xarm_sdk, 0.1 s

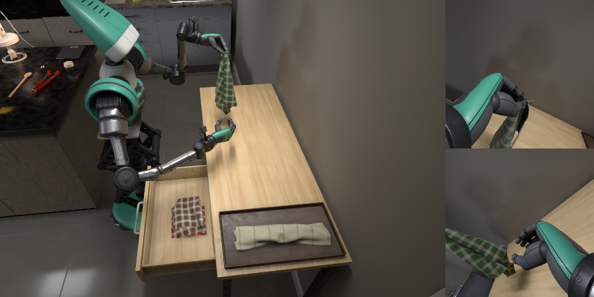R 491 -125 1044, 18 98 1, 98 -18 0, 24, tips 15 27 124, 21 66 126, 4 67 125, -13 67 122, -27 69 109. L 520 85 1290, 56 -63 -54, -79 -60 -11, 0, tips 15 -38 124, 23 -50 126, 4 -48 125, -13 -47 122, -28 -49 110. Base. Camera 354 -1139 1863, 9 71 -70, 99 -12 0
right.set_servo_cartesian([491.2, -125.3, 1043.5, -32.7, -89.5, -67.3])
right.set_gripper_position(215)
right.move_thumb(14.8, 27.1, 124.4)
right.move_index(20.8, 66.1, 125.5)
right.move_middle(3.8, 66.6, 124.9)
right.move_ring(-12.5, 66.9, 121.8)
right.move_little(-27.4, 68.9, 109.5)
left.set_servo_cartesian([519.5, 84.6, 1290.3, -168.3, -56.2, -62.4])
left.set_gripper_position(0)
left.move_thumb(15.0, -37.9, 124.3)
left.move_index(22.8, -49.7, 125.5)
left.move_middle(3.6, -47.9, 125.0)
left.move_ring(-12.9, -46.7, 121.8)
left.move_little(-27.9, -49.0, 109.5)
base.move(0.0, 0.0, 0.0)

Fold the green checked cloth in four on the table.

right.set_servo_cartesian([495.8, -115.8, 1043.6, -35.2, -89.5, -65.6])
right.set_gripper_position(216)
right.move_thumb(14.9, 26.9, 124.8)
right.move_index(20.8, 66.3, 125.6)
right.move_middle(3.8, 66.7, 124.6)
right.move_ring(-12.6, 66.8, 121.9)
right.move_little(-27.3, 68.4, 109.5)
left.set_servo_cartesian([524.8, 83.9, 1290.4, -169.3, -57.7, -55.2])
left.move_thumb(18.1, -63.3, 112.6)
left.move_index(18.9, -34.2, 119.0)
left.move_middle(4.9, -42.1, 121.9)
left.move_ring(-12.9, -46.6, 121.7)
base.move(-0.2, 0.0, 0.0)
